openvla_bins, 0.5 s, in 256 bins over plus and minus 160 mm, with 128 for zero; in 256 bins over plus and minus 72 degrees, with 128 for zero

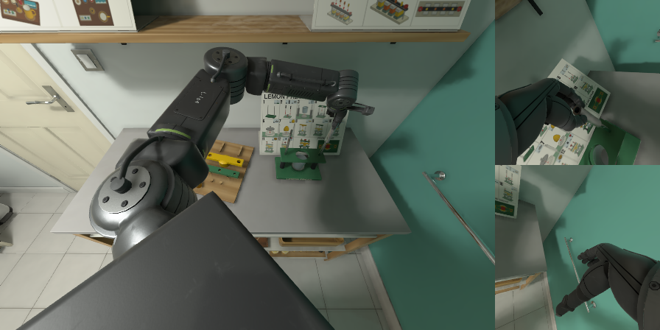R 500 104 240, 0 61 79, 74 -53 41, 81, tips 13 -10 103, 18 89 104, 3 90 105, -11 90 102, -24 88 86. L 318 -145 597, 9 62 78, -53 69 -49, 11, tips 12 -27 104, 20 -50 105, 5 -51 105, -8 -36 47, -18 -35 43. Base. Head 48 52. Camera 660, 0 -61 -79

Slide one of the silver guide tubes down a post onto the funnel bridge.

128 128 128 128 128 128 255 128 128 128 128 128 128 128 128 128 128 128 128 128 128 128 127 157 167 115 146 116 0 128 127 128 128 128 128 128 128 128 128 127 127 128 128 128 128 128 128 128 128
